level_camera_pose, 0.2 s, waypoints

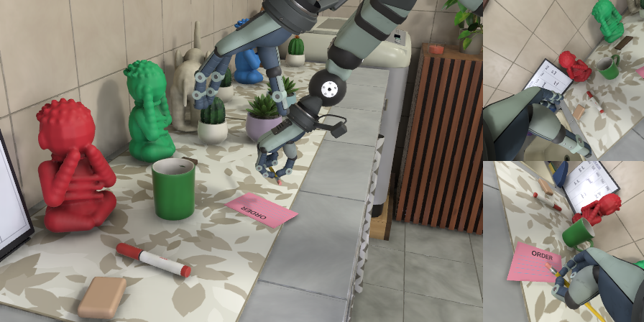R 74 410 866, 0 100 1, -98 0 -19, 0, tips 15 30 90, 16 44 92, 5 38 54, -8 36 48. L 8 175 585, 0 100 0, 95 0 -30, 81, tips 13 10 103, 18 -89 104, 3 -89 105, -11 -90 102. Camera 1343, 1 40 92, 100 -3 0
R519602467500600501402500481000t500500500i500500500m500500500r500500500 L502544396500600500595500470081t500500500i500500500m500500500r500500500

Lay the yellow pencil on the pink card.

R519603461500600500406500466000t501504498i501496498
